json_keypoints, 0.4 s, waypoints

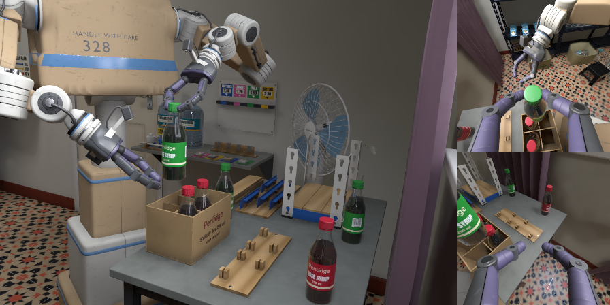R 543 -80 242, 33 71 -62, 91 -42 -1, 26, tips 0 -22 146, 0 21 146. L 439 16 378, 29 -71 -64, -93 -37 -1, 22, tips 0 19 145, 0 -20 146. Base. Camera 1225 -375 471, -80 56 -22, 56 83 5
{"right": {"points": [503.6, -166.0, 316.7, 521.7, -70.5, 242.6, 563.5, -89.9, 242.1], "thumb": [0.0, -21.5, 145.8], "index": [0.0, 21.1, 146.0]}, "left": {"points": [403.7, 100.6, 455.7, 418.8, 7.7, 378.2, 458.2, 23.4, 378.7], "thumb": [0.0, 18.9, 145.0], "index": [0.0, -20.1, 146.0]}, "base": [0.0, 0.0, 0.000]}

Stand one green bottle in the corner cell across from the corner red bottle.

{"right": {"points": [503.9, -165.6, 316.6, 521.9, -70.2, 242.4, 564.0, -89.8, 241.9], "thumb": [0.0, -21.6, 145.9]}, "left": {"points": [363.3, 103.8, 394.2, 382.2, 13.2, 316.6, 408.0, 22.6, 316.8], "thumb": [0.0, -1.0, 136.2], "index": [0.0, 9.8, 132.7]}, "base": [0.0, 0.1, 0.000]}
